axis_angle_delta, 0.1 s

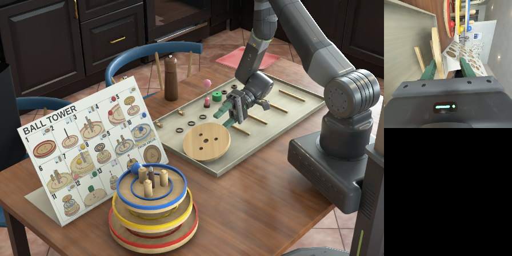R 387 250 86, -34 91 -22, -8 21 97, 58. Base. Camera -1066 1063 1152, 75 -37 -55, -44 -90 -1

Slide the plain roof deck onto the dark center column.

position: 0.0 0.1 -0.1; gripper: 1.8
base: 0.0 0.0 0.0
